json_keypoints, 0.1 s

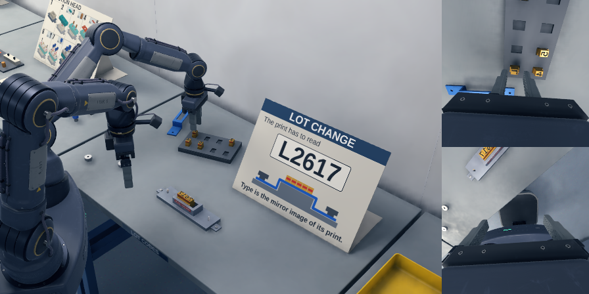R 309 13 229, 0 0 -100, 0 -100 0, 110. L 561 428 70, 0 0 -100, -56 -83 0, 31. Base. Camera 305 -1191 1150, 17 79 -58, 98 -21 0
{"right": {"points": [309.0, 13.0, 349.2, 308.8, 77.8, 229.1, 308.8, -52.2, 229.3]}, "left": {"points": [561.3, 428.5, 189.8, 547.2, 406.9, 69.8, 575.5, 449.2, 69.7]}, "base": [0.0, 0.0, 0.000]}

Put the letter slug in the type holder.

{"right": {"points": [309.0, 12.7, 349.2, 308.8, 77.6, 229.2, 308.8, -52.4, 229.3]}, "left": {"points": [560.4, 427.8, 190.2, 546.9, 406.7, 70.1, 575.1, 449.0, 70.2]}, "base": [0.1, 0.0, 0.000]}
